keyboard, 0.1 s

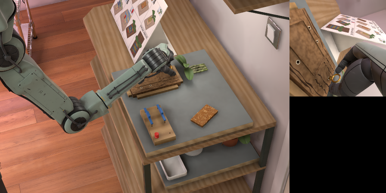R 51 1294 1437, 51 83 25, -32 -9 94, 17, tips 19 31 149, 20 82 150, 8 52 81, -14 49 72. Base. Camera 1372, -3 71 70, 100 4 0

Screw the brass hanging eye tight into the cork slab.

> k1 e2 j4 z7 middle 0 -1 1 ring 0 0 1
